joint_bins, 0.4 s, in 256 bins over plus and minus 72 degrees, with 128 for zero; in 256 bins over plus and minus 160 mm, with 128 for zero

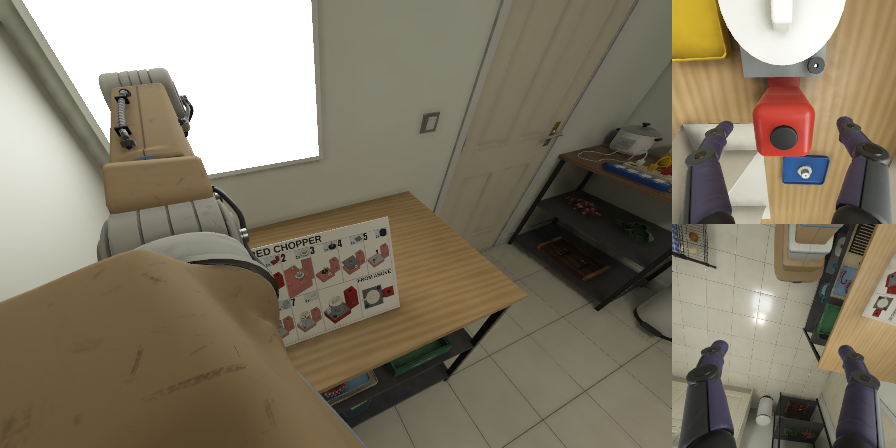R joints 150 -11 -147 62 -70 81 54, 410 -138 560, 0 0 -100, 0 100 0, 126, tips 0 -74 146, 0 74 147. L joints -8 108 -80 90 -2 18 -9, 49 680 136, 0 0 -100, 20 98 0, 123, tips 0 71 146, 0 -69 147. Torso joints 683. Base. Head 57 40. Camera 60 76 722, 41 64 -65, 84 -54 0

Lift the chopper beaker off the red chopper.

128 128 128 128 128 128 128 255 128 128 128 128 128 128 135 127 90 120 161 136 127 254 128 129 128 128 129 128 128 128 128 128 128 128
